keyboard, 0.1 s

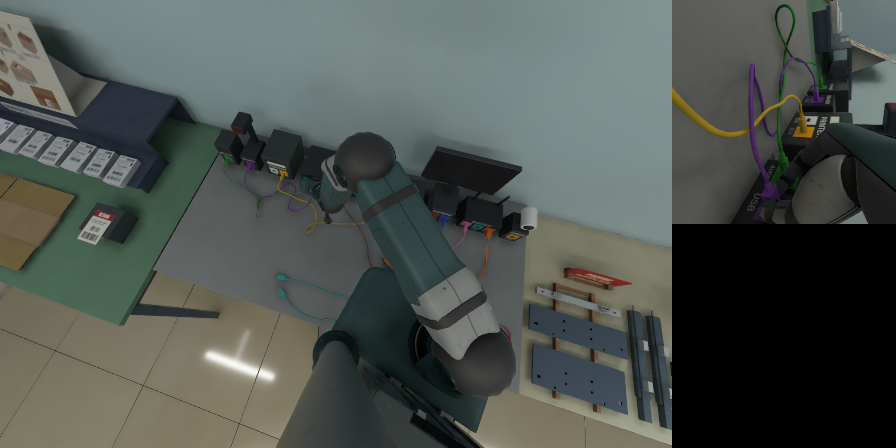R -77 857 494, 22 76 61, -94 0 33, 3, tips 17 34 125, 17 58 125, 7 45 63. Base. Head 31 69. Camera 903, 0 93 36, 100 0 0

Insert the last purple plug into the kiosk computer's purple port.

> w1 x3
